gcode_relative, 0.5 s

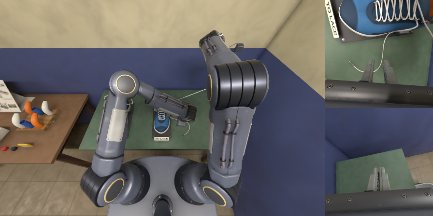R 504 -338 428, -9 -63 -77, -99 14 0, 3. L 417 -112 165, 40 6 -92, 91 -18 38, 20. Base. Head 0 54. Camera 46 -1 803, 59 0 -81, 0 -100 0

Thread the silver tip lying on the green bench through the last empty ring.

T1 G91 G1 X0.0 Y0.0 Z0.0 A0.0 B0.0 C0.0 S0.0
T2 G91 G1 X-33.7 Y-41.3 Z-55.3 A-4.1 B15.3 C23.5 S19.9
